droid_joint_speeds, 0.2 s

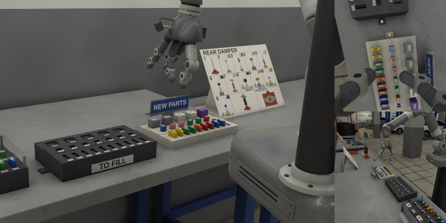R joints -6 28 -2 93 -8 69 -28, 633 81 1049, 1 14 -99, 99 13 2, 37, tips 0 -36 175, 30 120 161, 0 25 176, -30 120 161. Torso joints 779. Camera -499 547 1317, 89 -35 -29, -35 -94 4

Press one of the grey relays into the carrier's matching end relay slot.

[-0.05, 0.02, -0.11, 0.10, 0.24, -0.29, 0.62, 0.76, 0.000, 0.006, 0.000, 0.000, 0.003, 0.000, 0.000, 0.007, 0.001, 0.000, 0.003, 0.000, 0.000]
